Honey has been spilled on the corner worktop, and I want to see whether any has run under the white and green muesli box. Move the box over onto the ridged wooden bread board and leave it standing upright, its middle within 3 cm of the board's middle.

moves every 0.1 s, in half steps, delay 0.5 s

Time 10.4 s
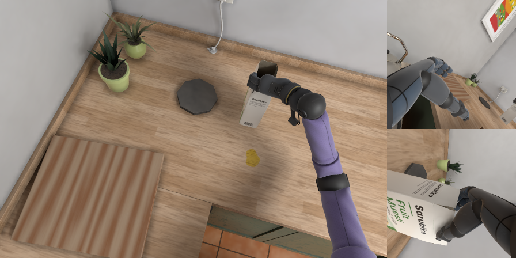C565 R566688383511557582402493518060t518500607i526576607m507576607e619713307 L480688181533518593593512465083t517511604i526408607m507408607e519738092

R469488477
R453488469
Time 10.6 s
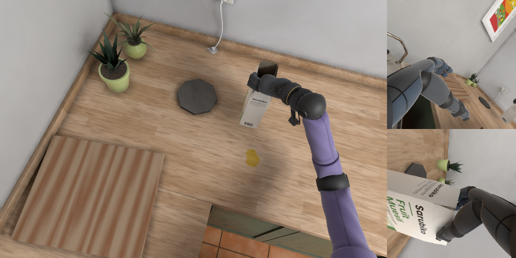C565 R566688383511557582402493518060t518500607i526576607m507576607e619713307 L480688181533518593593512465083t517511604i526408607m507408607e519738092

R435488459502496501500
R421488452502494501500
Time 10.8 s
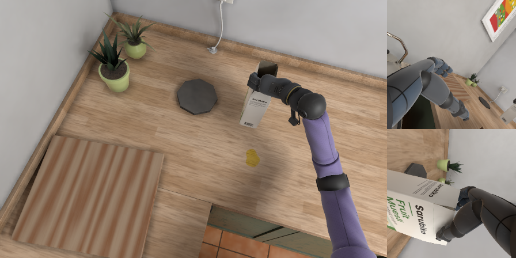C565 R566688383511557582402493518060t518500606i526576607m507576607e619713307 L480688181533518593593512465083t517511604i526408607m507408607e519738092

R413488446502492501500
R410488444500488500500e492452516
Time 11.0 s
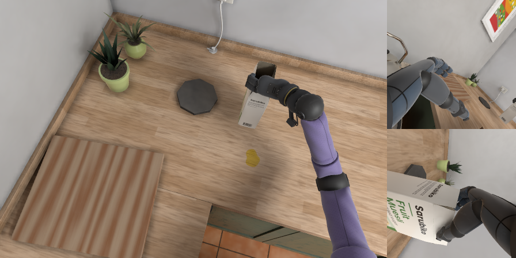C565 R564688382511557582402493518060t518500606i526576607m507576607e619713307 L480688181533518593593512465083t517511604i526408607m507408607e519738092

R415488447500486500500e492446516
R424490451502486501500
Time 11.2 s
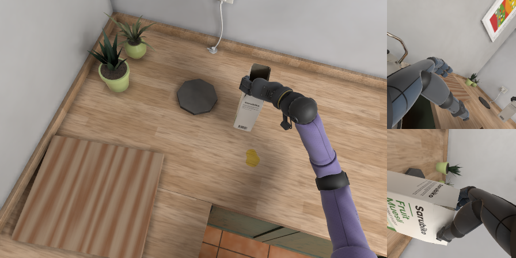C565 R558687378511557582402493518060t517500606i526576607m507576607e618711308 L480688181533518593593512465083t517511604i526408607m507408607e519738092

R428492453502486501500
R428492456500486500500e442504503
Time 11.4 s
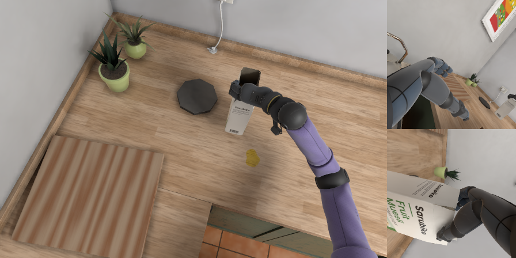C565 R548687373509556582401493516060t517501606i526576607m507576607e617709309 L480688181533518593593512465083t517511604i526408607m507408607e519738092

R425492454500482500500
R413492446500480500500
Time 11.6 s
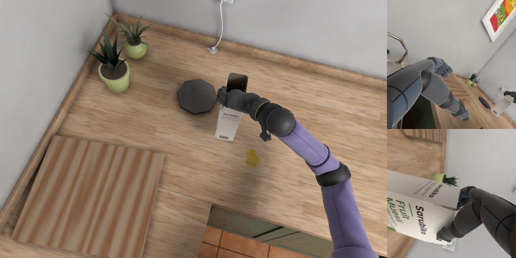C565 R538687367505556583401493511060t517501606i526576607m507576607e616704311 L479688181533518593593512465083t517511604i526408607m507408607e519738092

R410490444502478501500
R408488443502478501500
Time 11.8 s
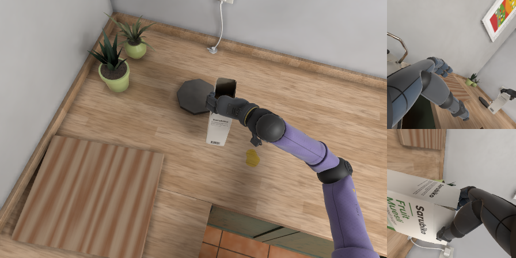C565 R530687362501556583400493506060t517501606i526576607m507576607e615699312 L480688181533518593593512465083t517511604i526408607m507408607e519739092

R409490441502478501500
R408490443502476501500
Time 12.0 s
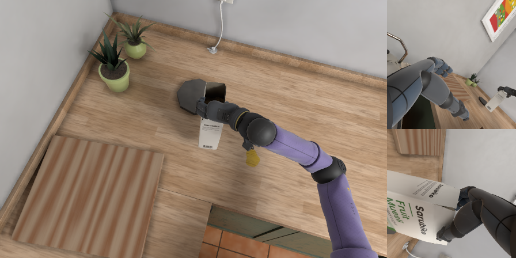C565 R522687358497556583400493501060t517501606i526576607m507576607e610698312 L480688181533519593593512465083t517511604i526408607m507408607e519738092

R410492444500476500500
R410492444500478500500
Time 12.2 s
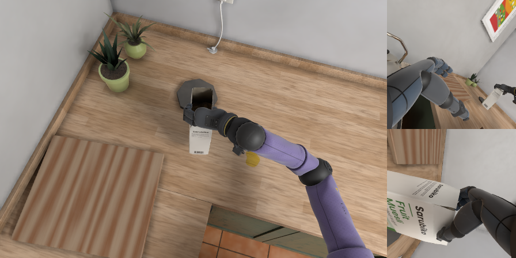C565 R515687354492556582400494495060t517501606i526576607m507576607e601701312 L479688181533519593593512465083t517511604i526408607m507408607e519738092

R408494443502478501500
R410494444502480501500
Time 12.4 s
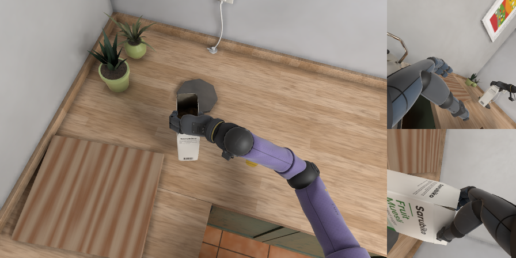C565 R502686346484556581401493485060t517501606i526576607m507576607e592703310 L479688181533518593593512465083t517511604i526408607m507408607e519739092

R410494444502480501500t499535496
R410494444502482501500
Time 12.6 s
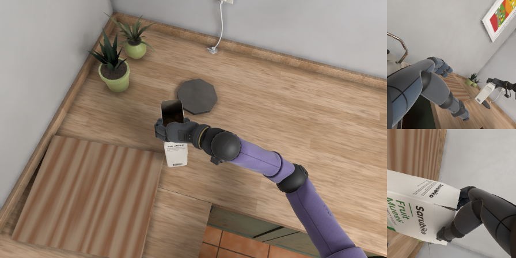C565 R491686341477556580403493476060t517501606i526576607m507576607e584704308 L479688181533518593593512465083t517511604i526408607m507408607e519739092

R408496443499482502500
R410498444499484502500
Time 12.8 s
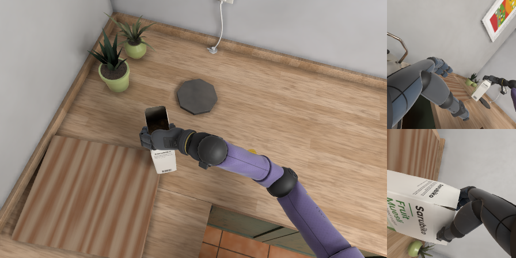C565 R481686335470556577405494468060t517501606i526576607m507576607e576703305 L479688181533518593593512465083t517511604i526408607m507408607e519739092

R410500444502488501500
R410502444502490501500
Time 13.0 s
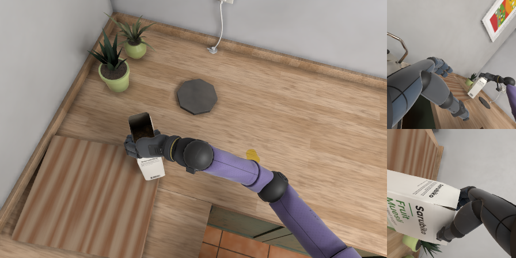C565 R471687329465556575408494462060t517501606i526576607m507576607e569703301 L479688181533518593593512465083t517511604i526408607m507408607e519739092

R416506445502492501500
R426512452
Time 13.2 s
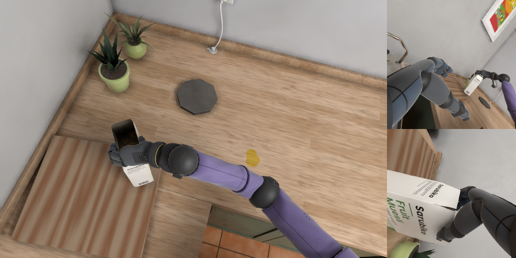C565 R463687325461556573410494457060t517501606i526576607m507576607e561701297 L479688181533518593593512465083t517511604i526408607m507408607e519739092

R442516460500498500500
R461518471
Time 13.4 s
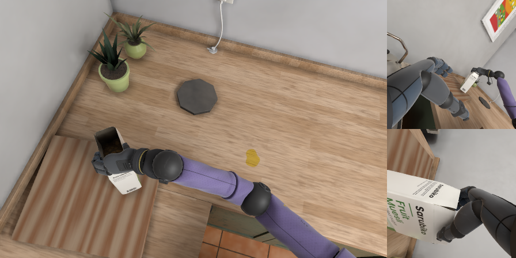C565 R450688317455556570413493450060t517500606i526576607m507576607e554698292 L479688181533518593593512465083t517511604i526408607m507408607e519739092

R481520481
R496516491
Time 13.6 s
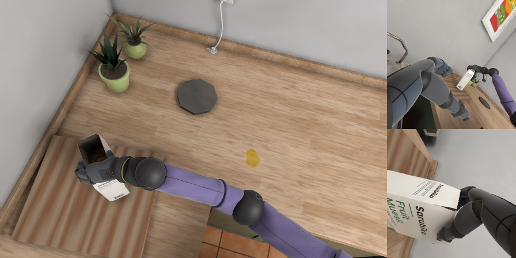C565 R440689311453556568415493447060t517500606i526576607m507576607e547694285 L479688181533518593593512465083t517511604i526408607m507408607e519739092

R503508495
R506504497
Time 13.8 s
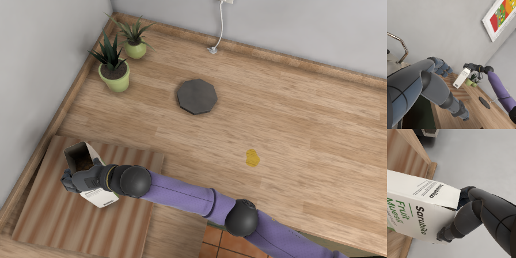C565 R432691307452556568416493446060t517500606i526576607m507576607e541689278 L479688181533518593593512465083t517511604i526408607m507408607e519739092

hold
hold
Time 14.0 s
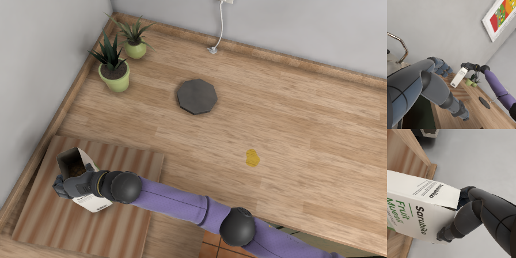C565 R428694304452556568416493446060t517501606i526576607m507576607e537685272 L479688181533518593593512465083t517511604i526408607m507408607e519739092

R508502497t500523499i500483497m500491499
Rt500505501i500496500m500498500
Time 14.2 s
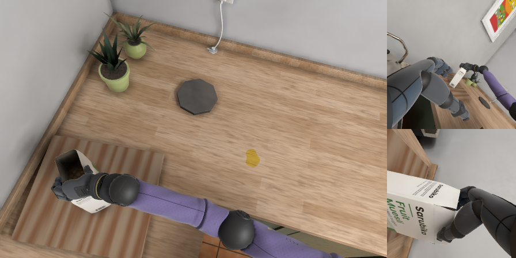C565 R427695304452556568416493446060t516500606i526576607m507576607e536684270 L479688181533518593593512465083t517511604i526408607m507408607e519739092

Rt500499500i500502500m500502500
R505502498t500497500i500504500m500504500
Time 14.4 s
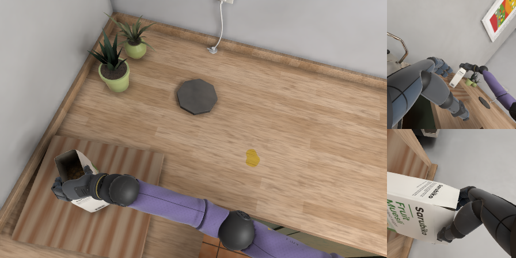C565 R426696304452555568416493446060t516500606i526576607m507576607e536684270 L480688181533518593593512465083t517511604i526408607m507408607e519739092

Rt500495500i500509500m500509500
Rt501494499i500510500m500511500
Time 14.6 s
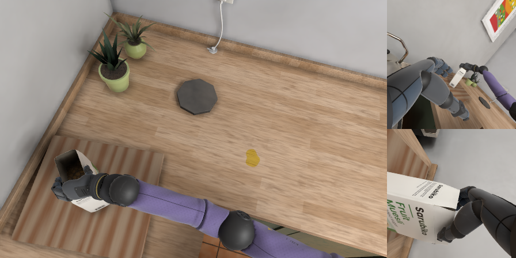C565 R427696304452556568416493446060t516500606i526576607m507576607e536685270 L479688181533518593593512465083t517511604i526408607m507408607e519739092

Rt502494499i500507500m500507500
Rt502496499
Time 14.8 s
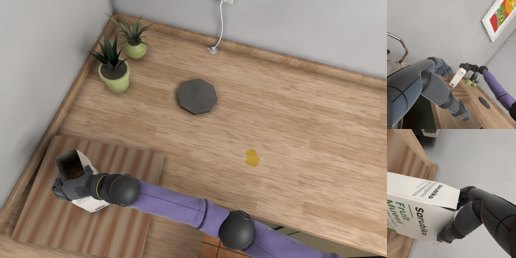C565 R427696304452555568416493446062t516498606i526576607m507576607e536685270 L480688181533518593593512465083t517511604i526408607m507408607e519739092

R506496497t503496499i500505500m500505500
R508490493i500505500m500505500
